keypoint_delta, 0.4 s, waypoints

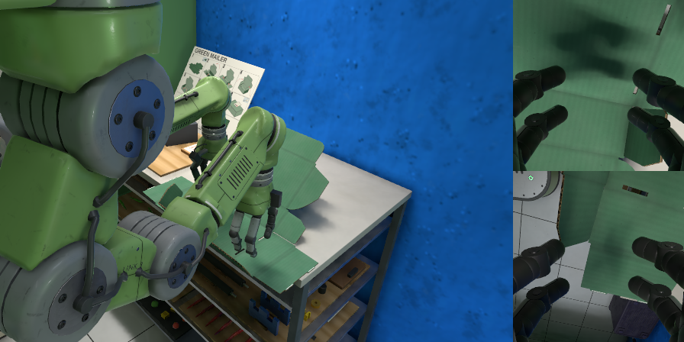R 26 544 668, 0 100 0, 44 0 90, 52, tips 18 -34 146, 18 35 146, -18 34 147, -18 -34 147. L -76 557 896, 3 100 1, -84 2 54, 52, tips 18 34 147, 18 -34 147, -18 -34 146, -18 34 147. Base. Camera 1459, 3 49 87, 100 -6 0

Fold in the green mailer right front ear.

R498507461477500508519501490i500500500m500500500r500500500 L522551493498500511487502483t501500500i500500500m500500500r500500500 B500500500
